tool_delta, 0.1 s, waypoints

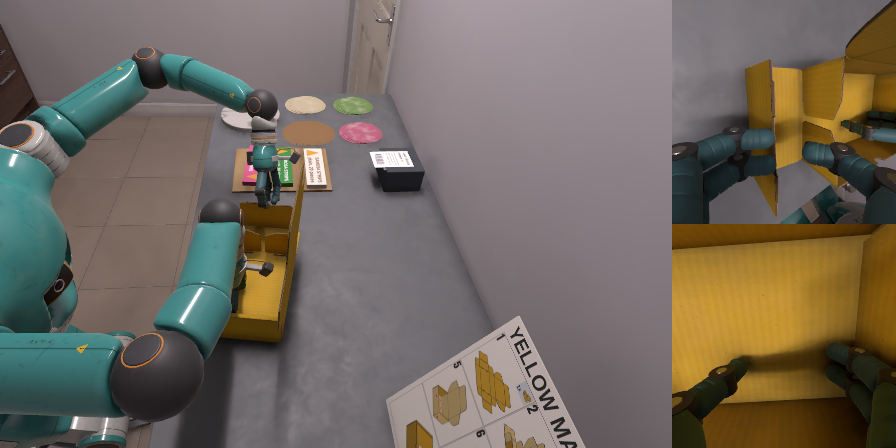R -154 719 497, 1 100 0, -7 0 -100, 73, tips 0 -43 145, 12 47 146, -12 47 146. L -114 657 725, 9 86 -51, -13 -50 -86, 21, tips 0 24 129, 12 -16 129, -12 -13 126. Base. Camera 1537, 5 69 72, 100 -8 0

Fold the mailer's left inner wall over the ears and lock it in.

R500500513501499500499t500497500i500497501m500497501 L499511511500499499505t500500500i500496501m500493505 B500500500
